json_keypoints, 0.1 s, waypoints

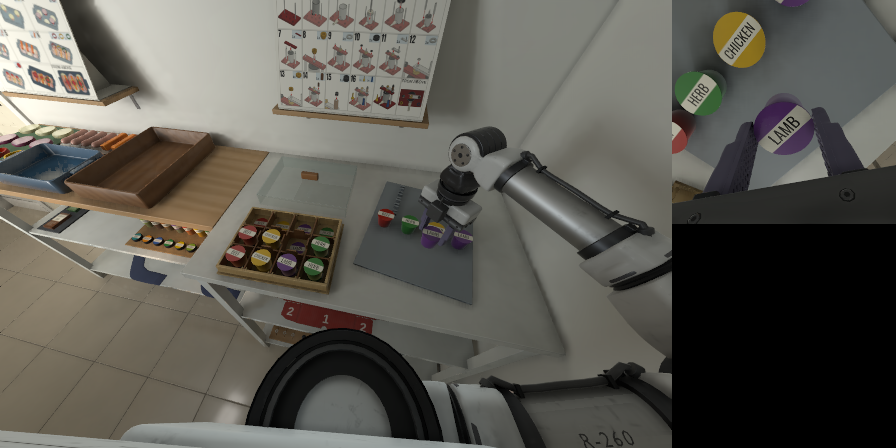R 604 -212 107, 0 -1 -100, -79 -61 0, 48. Base. Camera 247 5 534, 65 4 -76, 6 -100 0
{"arm": {"points": [603.2, -210.7, 226.8, 630.8, -190.8, 106.7, 576.5, -232.3, 106.8]}, "base": [0.0, 0.0, 0.000]}

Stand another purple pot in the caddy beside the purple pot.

{"arm": {"points": [604.9, -85.1, 229.0, 630.7, -64.8, 109.0, 578.4, -105.5, 109.1]}, "base": [0.5, 0.1, 0.000]}
